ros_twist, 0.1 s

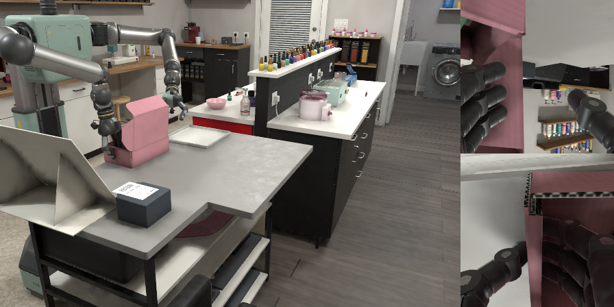R 491 -151 42, 17 0 -99, 0 100 0, 4, tips 0 -13 144, 23 10 146, 0 8 146, -23 7 145. L 594 97 143, 46 -71 -53, 84 54 1, 56, tips 0 38 145, 23 -37 146, 0 -36 146, -23 -36 146. Base. Camera 1508 -1204 588, -41 84 -36, 90 44 1

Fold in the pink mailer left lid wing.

right_twist: {linear: {x: 0.000, y: 0.000, z: 0.000}, angular: {x: 0.00, y: 0.00, z: 0.00}}
right_gripper: {position: 0.000}
right_thumb: {thumb_x: 0.000, thumb_y: 0.000, thumb_z: 0.000}
right_index: {index_x: 0.000, index_y: 0.000, index_z: 0.000}
right_middle: {middle_x: 0.000, middle_y: 0.000, middle_z: 0.000}
right_ring: {ring_x: 0.000, ring_y: 0.000, ring_z: 0.000}
left_twist: {linear: {x: 0.011, y: -0.106, z: 0.001}, angular: {x: 0.00, y: 0.01, z: -0.69}}
left_gripper: {position: 0.056}
left_thumb: {thumb_x: 0.000, thumb_y: 0.000, thumb_z: 0.000}
left_index: {index_x: 0.000, index_y: 0.000, index_z: 0.000}
left_middle: {middle_x: 0.000, middle_y: 0.000, middle_z: 0.000}
left_ring: {ring_x: 0.000, ring_y: 0.000, ring_z: 0.000}
cmd_vel: {linear: {x: 0.000, y: 0.000}, angular: {z: 0.00}}
